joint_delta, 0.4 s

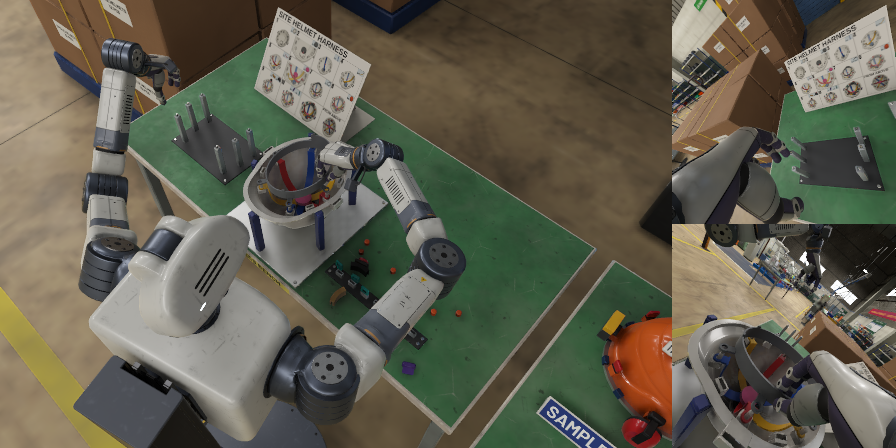R joints 77 15 -82 63 116 -50 -53, 624 85 980, 2 26 -96, 8 96 26, 0, tips 15 42 124, 23 54 126, 7 55 125, -10 42 56, -22 42 51. L joints 48 46 3 80 35 -96 2, 599 551 1094, 0 0 -100, -96 -26 0, 55, tips 15 -12 125, 24 -82 126, 6 -82 125, -10 -40 66, -22 -39 59. Torso joints 727. Base. Camera -177 -377 2113, 50 27 -83, 47 -88 0

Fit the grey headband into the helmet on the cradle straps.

R478510515503507512478500t503523490i498488495m499490495r500500500l501499501 L500500500500500500500501t500500500i500500500m500500500r500500500l500500500 B500500500
